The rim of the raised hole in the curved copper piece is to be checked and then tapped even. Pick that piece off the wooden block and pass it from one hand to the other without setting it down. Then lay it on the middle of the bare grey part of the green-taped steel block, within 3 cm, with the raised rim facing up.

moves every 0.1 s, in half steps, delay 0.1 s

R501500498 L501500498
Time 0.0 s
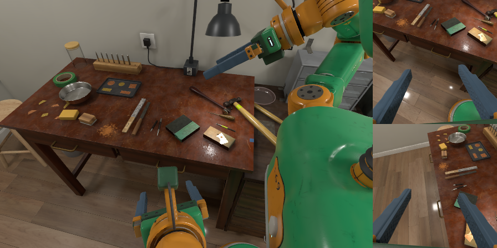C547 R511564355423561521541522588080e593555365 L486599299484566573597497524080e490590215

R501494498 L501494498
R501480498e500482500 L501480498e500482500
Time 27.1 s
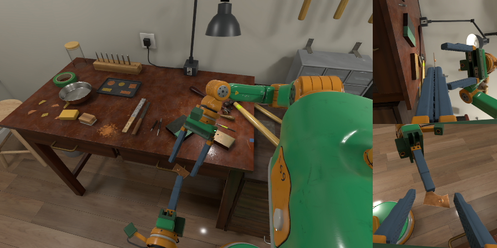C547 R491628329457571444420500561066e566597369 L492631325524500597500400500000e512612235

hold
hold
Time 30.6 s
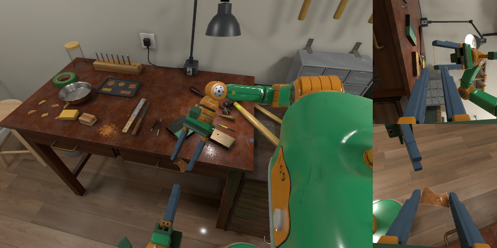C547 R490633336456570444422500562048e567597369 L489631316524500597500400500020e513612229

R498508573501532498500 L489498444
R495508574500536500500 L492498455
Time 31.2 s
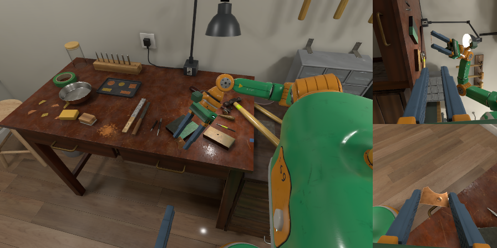C547 R489635360440571463447500585048e574596367 L486631303524500597500400500020e512610222

R496512565500538500500
R496512565500538500500
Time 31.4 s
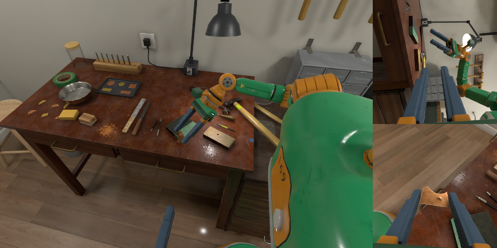C547 R489636367435570471459500591048e575597366 L486631303524500597499400500020e512610222

R496512565503538499500
R498514562503538499500
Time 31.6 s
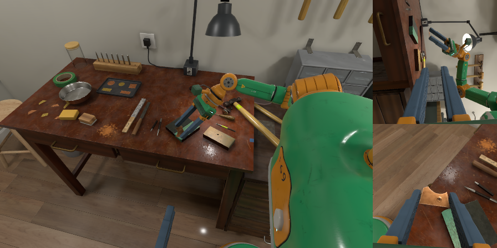C547 R488638374432570480472500596048e575598365 L486631303524500597499400500020e512610222

R499516560502538501500
R497516559502538501500
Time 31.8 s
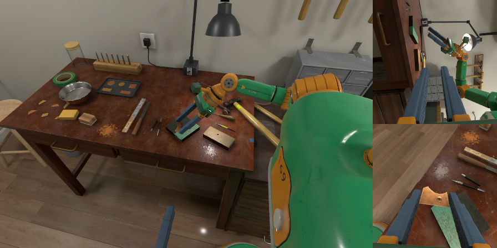C547 R488639381430571489485500599048e575598364 L486631303524500597499400500020e512610222

R497518556500538500500
R499520553500538500500
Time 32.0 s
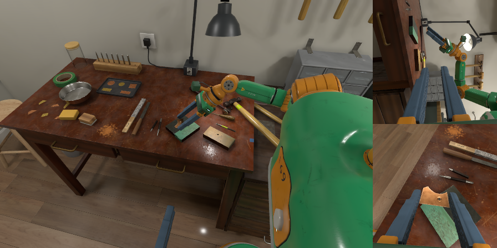C547 R488641387429571499498500600048e575600363 L486631303524500597499400500020e512610222

R500522547502534501500
R501522538502530501500
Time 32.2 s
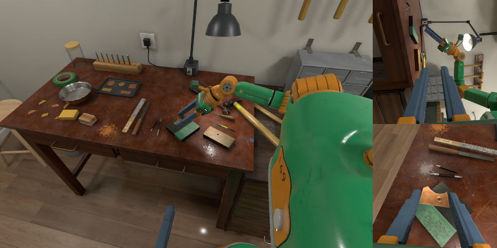C547 R488644393430571508512501599048e574601362 L486631303524500597499400500020e512610222

R500522528502522501500
R501524517503514499500
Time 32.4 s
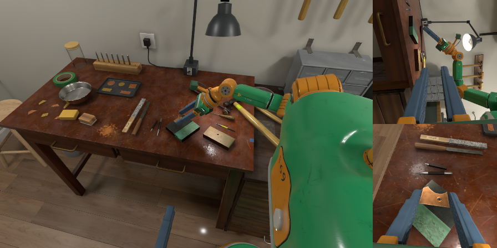C547 R488646398431570515522500598048e573603361 L486631303524500597499400500020e512610222

R502518508501508498500
R502510501500504500500
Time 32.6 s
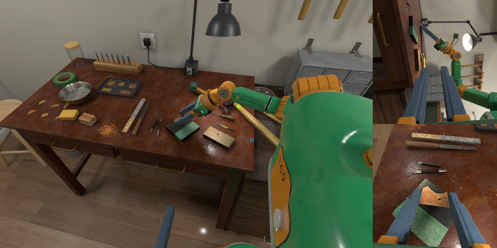C547 R488649400432570520527500596048e571604360 L486631303524500597499400500020e512610222

hold
R501498498
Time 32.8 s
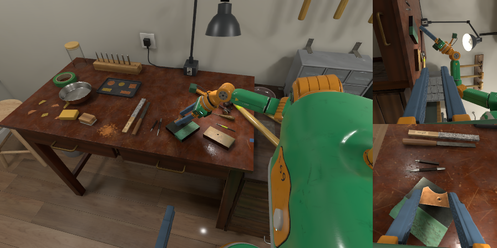C547 R488650400432571520529500596048e571604360 L486632303524500597499400500020e512610222

hold
hold
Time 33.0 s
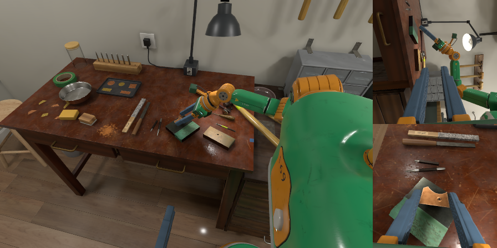C547 R488650400432571521529500596048e571605360 L486631303524500597499400500020e512610222

R497506501
R495514501
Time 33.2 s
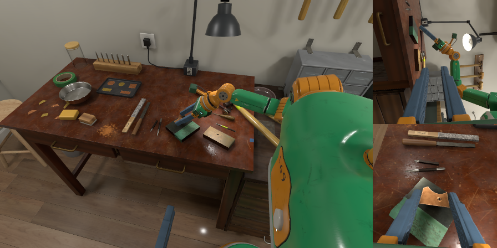C547 R488650400432571521529500596048e571605360 L486631303524500597499400500020e512610222

R497518501
R500516500
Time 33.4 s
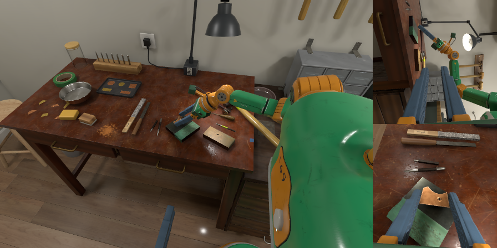C547 R487652401432571521529500596048e570605360 L486631303524500597499400500020e512610222

R501512498
R501512498
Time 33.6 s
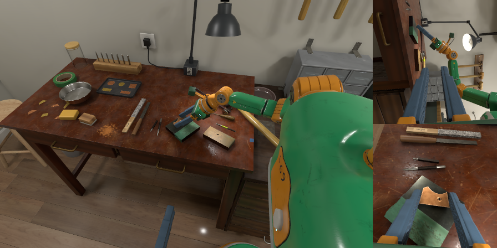C547 R487654401432571521529500596048e569605359 L486631303524500597499400500020e512610222

R501510498
R501508498
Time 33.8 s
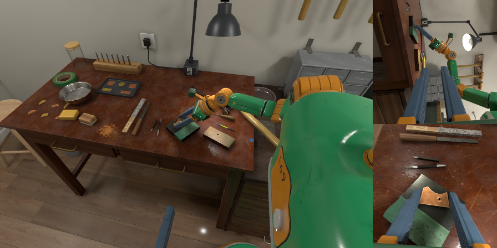C547 R487655401432570521529500596048e569606359 L486631303524500597499400500020e512610222

hold
hold
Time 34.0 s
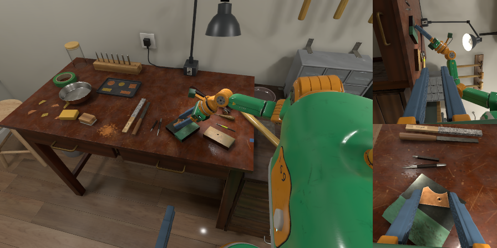C547 R487656401432570521529500596048e568606359 L486631303524500597499400500020e512610222

hold
R503502499499500497514
hold
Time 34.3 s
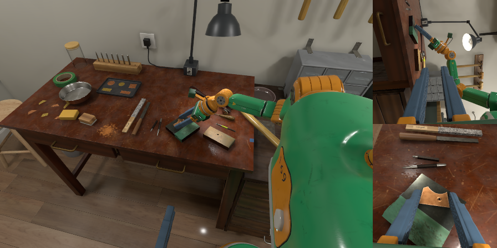C547 R487656401432570521529500596048e568606359 L486631303524500597499400500020e512610222

R502502497
hold
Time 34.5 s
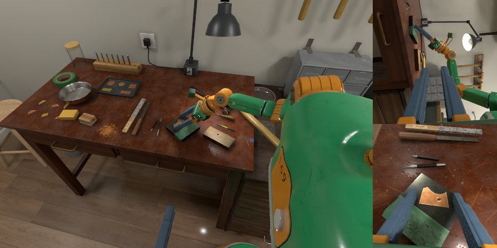C547 R487656401432571520529500596062e568606359 L486631303524500597499400500020e512610222

R502494497
R505476496
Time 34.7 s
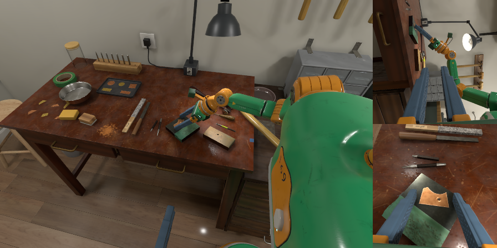C547 R487656401433571520529500596062e568606359 L486631303524500597499400500020e512610222

R515452495
R528436489
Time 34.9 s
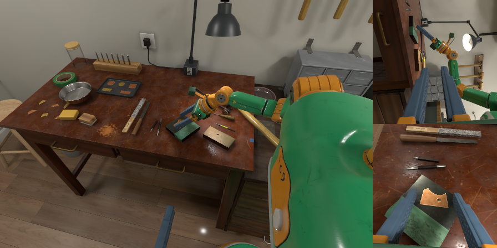C547 R487653401433571520529500596062e569605360 L486632303524500597499400500020e512610222

R537432485
R542438485
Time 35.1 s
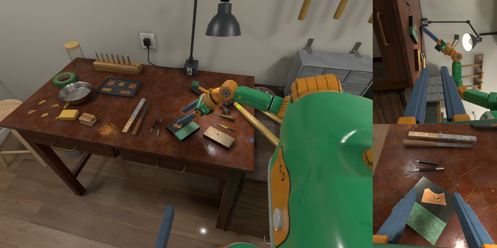C547 R491645400433571521529500596062e573603360 L486631303524500597499400500020e512610222

R538450488
R531464488
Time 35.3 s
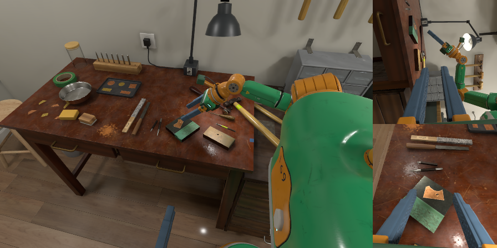C547 R495639398433571521529500596062e578601360 L486631303524500597499400500020e512610222

R521478492
R510490495
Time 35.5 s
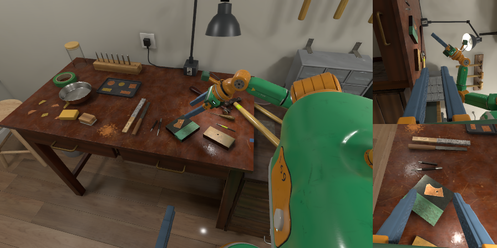C547 R498636397433571521529500596062e581600359 L486631303524500597499400500020e512610222

hold
hold
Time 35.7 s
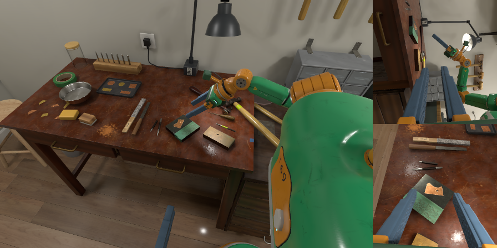C547 R499635397433571521529500596062e582599359 L486631303524500597499400500020e512610222

hold
R501498498
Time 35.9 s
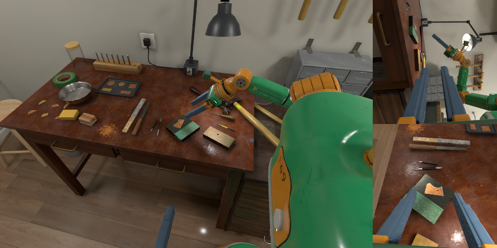C547 R499635397433571521529500596062e582599359 L486631303524500597499400500020e512610222

hold
hold
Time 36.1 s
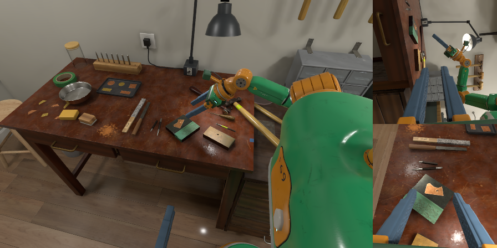C547 R499635397433571521529500596062e582599359 L486631303524500597499400500020e512610222

hold
hold
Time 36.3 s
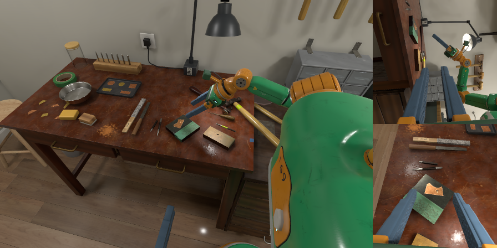C547 R499635397433571521529500596062e582599359 L486631303524500597499400500020e512610222

done
